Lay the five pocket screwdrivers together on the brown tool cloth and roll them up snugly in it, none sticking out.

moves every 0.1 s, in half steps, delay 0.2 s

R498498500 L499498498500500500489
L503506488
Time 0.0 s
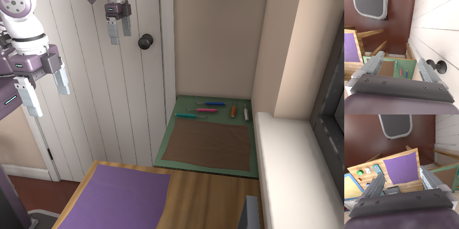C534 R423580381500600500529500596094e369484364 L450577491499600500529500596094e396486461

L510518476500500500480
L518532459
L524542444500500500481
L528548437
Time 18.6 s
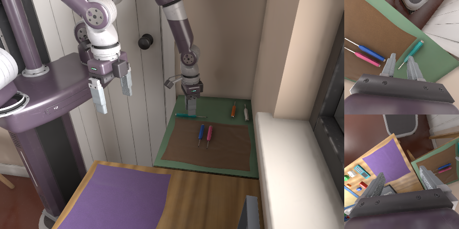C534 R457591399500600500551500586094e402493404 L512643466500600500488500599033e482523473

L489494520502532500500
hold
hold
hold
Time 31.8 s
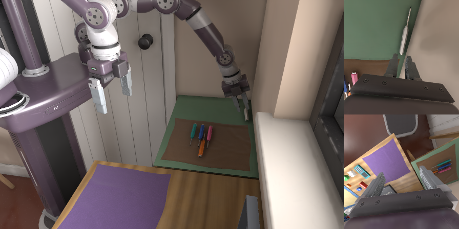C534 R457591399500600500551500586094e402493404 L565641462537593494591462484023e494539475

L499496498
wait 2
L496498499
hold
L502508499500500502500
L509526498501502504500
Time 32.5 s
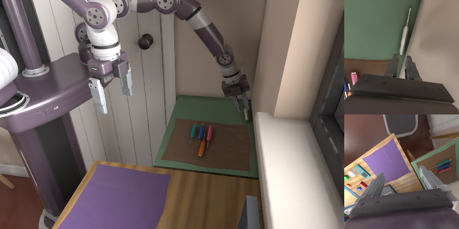C534 R457591399500600500551500586094e402493404 L565641462537593494591462484023e494538475

L513538499501502506500
L515540499501502506500
L511532498501502504500
L507524498
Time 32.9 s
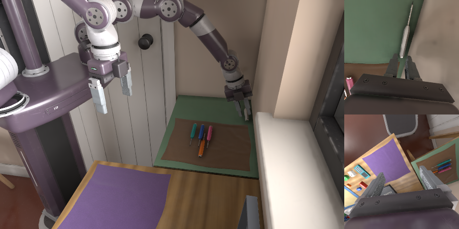C534 R457591399500600500551500586094e402493404 L568648462533594494593466483023e497545475

L498516500501500504497
L487508501503500515500
L479502503505500524489
L474504504504500528500
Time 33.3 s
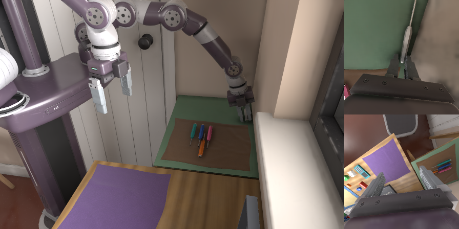C534 R457591399500600500551500586094e402493404 L568653462528596494594471482020e499552475

L479506503503500521500
L485506501
L490506500501500504500
hold
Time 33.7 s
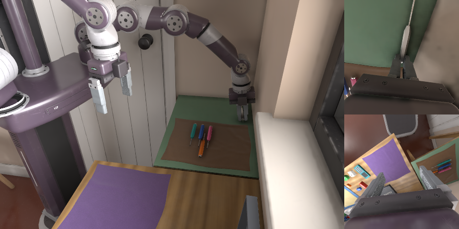C534 R457591399500600500551500586094e402493404 L565653462514599497597486482012e501556475

hold
R501514494500474500489 L488484499
R505530489500446500475 L479464493
R506540485500430500500 L464460471501502502500
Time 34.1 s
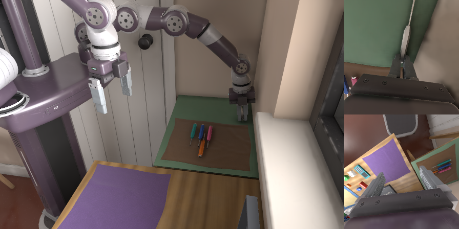C534 R457591399500600500549500587094e402493404 L565653462513599497598487482012e501556474

R506546483500420498485 L440474449501502504500
R509548481500416498500 L429484438501502504500
R509550481500414498486 L424490430501502506500
R511548482500416498500 L422492430501502506500
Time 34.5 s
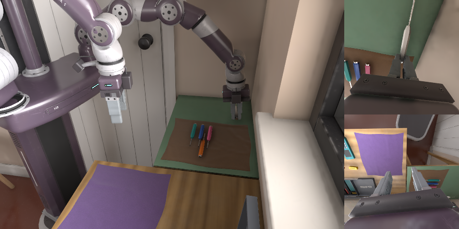C534 R459601396500600500495500600054e408496403 L555647455511599498598489481012e497546471

R511548482500416500500 L422492430501502506500
R508548483500416500500 L424492430501502506500
R508548483499414498500 L422494430501502506500
R509548481499414498500 L422494430501502506500
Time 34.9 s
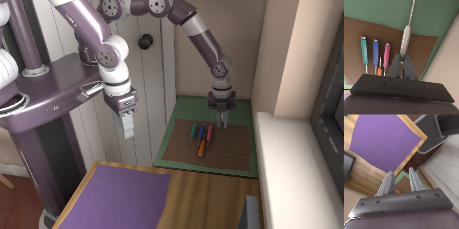C534 R462612392499600501435499576040e417502400 L539645440507600499598493479012e491538461

R511548482500414498500 L423492428501502506500
R508548483500416498500 L425492428501502506500
R508546483500418498500e514518491 L428498433499502506500e472490454
R508540485500428500500e528532488 L443518447
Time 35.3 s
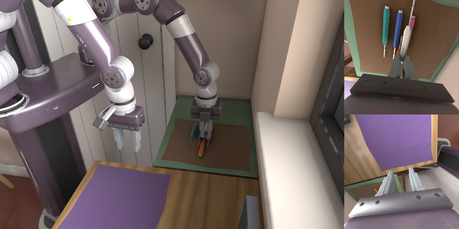C534 R465623388499600501402499521040e425509397 L522644425503600500597497478012e483534452

R507532489498444500500 L461538464499500504500
R503518495499468498500 L481542483
L495532497500500500510
L498516501500500500506
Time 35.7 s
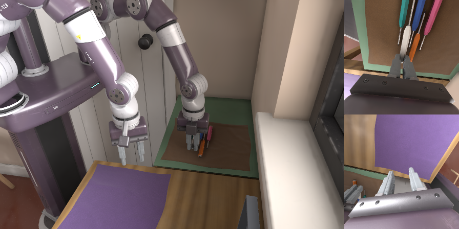C534 R466632385499600500404499473040e431515394 L511650415500600500597500477012e479535443

R498496501500500500500
hold
hold
hold
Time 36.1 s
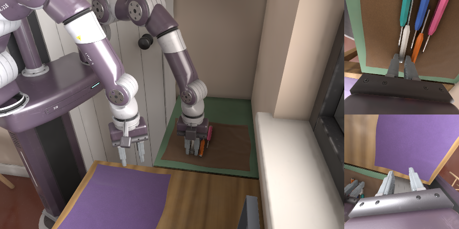C534 R466632385500600500404500471040e431516394 L511653415500600500597500477018e480539442

hold
hold
R500498502 L498498501
hold
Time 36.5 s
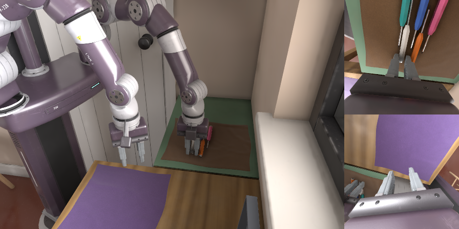C534 R466632385500600500404500471040e431516394 L511653415500600500597500477018e480539442

L500498502
R498498501
hold
R501500504 L498494501
R515510522500494500500 L497476503
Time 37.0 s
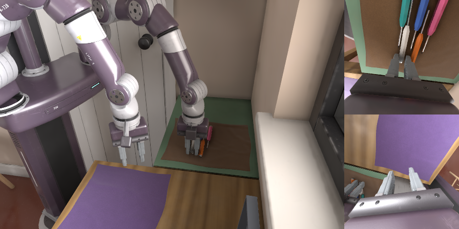C534 R466632385500600500404500471040e431516394 L511653415500600500597500477018e480539442

R530520544500488500500 L495458513498504500510
R547530563500484500500 L489466547500520500500
R558536576500480498500 L483482578500536500519
R564538583500478498500 L480494594500544500500
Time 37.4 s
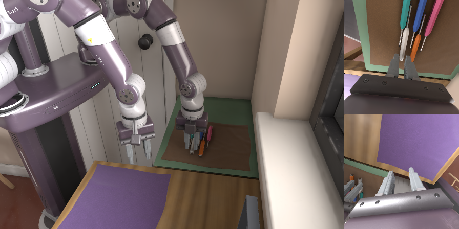C534 R471635391499600500406499465040e434518397 L511647417500600499597500474028e478534444

R561536580500480498500 L478498600502546500500
R550530566500484498500 L478498602502546499500
R536522548502488499500 L476498599500546498500
R519512525502492499500 L474498599502546500500
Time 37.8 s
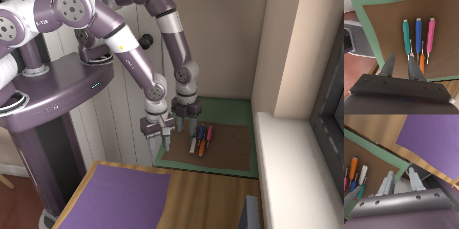C534 R486643408499600499413499451040e443529407 L507646438500600499583500444037e479527454

L477500595502544500503
R498498500 L482500576502536500500
L487498554502526499500
L491498531502514500500
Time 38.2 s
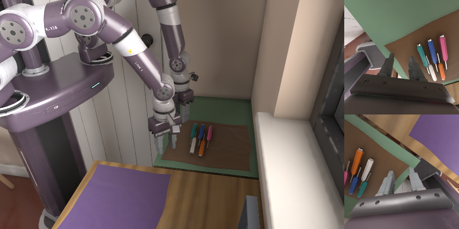C534 R489646413499600500415499447040e446535411 L503646459500600499560499420040e480522466

hold
R498498500
hold
hold
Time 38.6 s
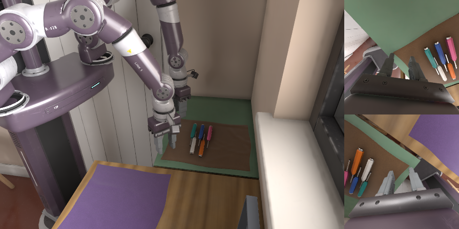C534 R489646413500600500415500447040e446535411 L502646464499600500553500415040e480522471

hold
R500516498500498500500 L498516500500502498500
R502534499 L499534498
R502536499500498500500 L499534498
R502528499 L499526498
